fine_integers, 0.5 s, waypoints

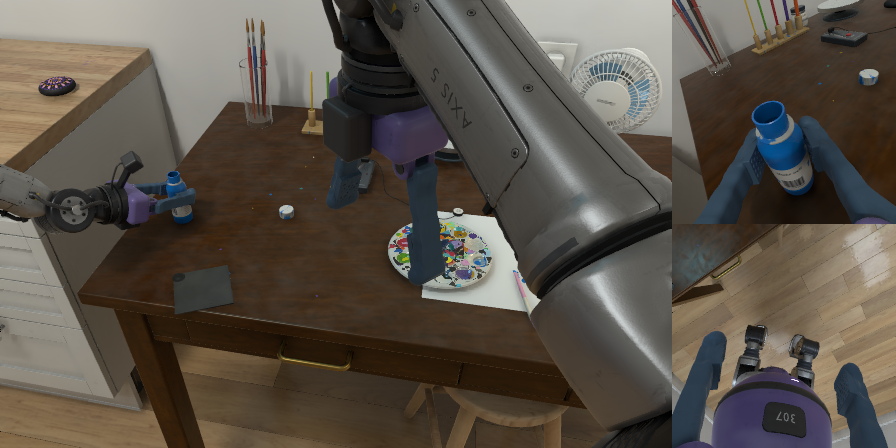R 438 77 343, 0 0 -100, 0 -100 0, 100. L 419 638 58, 91 24 -34, 26 -97 0, 28. Camera 217 -199 628, 42 66 -62, 84 -55 -2
43844,7655,34253,31415,13,0,10000,41859,63785,5785,-24339,-3254,-17096,2845

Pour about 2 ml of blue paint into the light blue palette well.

43853,7640,34253,31414,0,6,10000,42198,63327,7486,-24347,-3251,-17081,2262
